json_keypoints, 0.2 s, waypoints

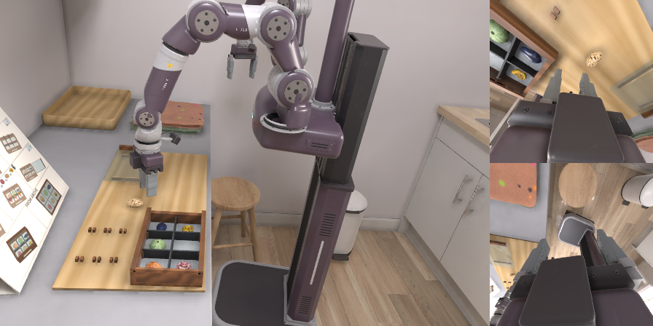R 236 -378 1076, 0 0 -100, -83 -56 0, 94. L 410 284 899, 0 0 -100, 65 -76 0, 37. Base. Camera 118 1144 1488, 3 -88 -47, -99 -10 12
{"right": {"points": [236.1, -378.5, 1195.5, 283.5, -346.3, 1075.7, 189.2, -410.3, 1075.4]}, "left": {"points": [410.0, 283.8, 1019.2, 428.8, 262.4, 899.1, 391.4, 305.8, 899.2]}, "base": [0.0, 0.0, 0.000]}

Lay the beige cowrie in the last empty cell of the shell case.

{"right": {"points": [236.5, -378.4, 1195.4, 283.8, -346.2, 1075.5, 189.4, -410.2, 1075.3]}, "left": {"points": [445.1, 266.8, 1015.3, 457.5, 239.9, 895.5, 435.3, 292.7, 895.1]}}
